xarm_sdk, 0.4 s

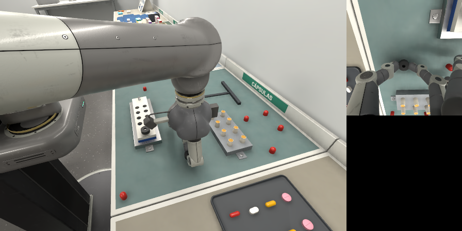R 462 -201 24, 0 0 -100, 10 99 0, 21, tips 0 -24 175, 30 118 163, 0 20 177, -30 115 165. Base. Camera 361 -472 407, 18 74 -65, 96 -28 -6
arm.set_servo_cartesian([462.4, -201.1, 24.2, 180.0, -0.3, 174.2])
arm.set_gripper_position(115)
arm.move_thumb(0.0, -24.2, 175.4)
arm.move_index(30.3, 117.7, 163.0)
arm.move_middle(0.0, 19.7, 177.3)
arm.move_ring(-30.3, 115.0, 165.3)
base.move(0.0, 0.0, 0.0)

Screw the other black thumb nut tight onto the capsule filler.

arm.set_servo_cartesian([460.7, -196.7, 54.8, 179.9, -0.2, 175.7])
arm.set_gripper_position(33)
arm.move_thumb(0.0, -13.6, 171.7)
arm.move_index(30.3, 109.3, 169.6)
arm.move_middle(0.0, 4.1, 171.2)
arm.move_ring(-30.3, 103.1, 172.8)
